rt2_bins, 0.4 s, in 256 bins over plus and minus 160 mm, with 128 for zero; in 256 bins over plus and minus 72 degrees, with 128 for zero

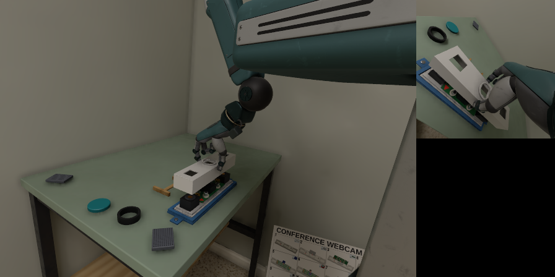R 346 58 907, 8 -18 -98, 90 43 0, 32, tips 15 17 124, 15 84 125, 6 45 63. Base. Camera -107 387 1133, 79 -55 -26, -55 -83 8

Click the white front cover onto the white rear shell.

0 126 128 126 128 128 128 209 128 128 128 128 128 128 128 128 128 128 128 128
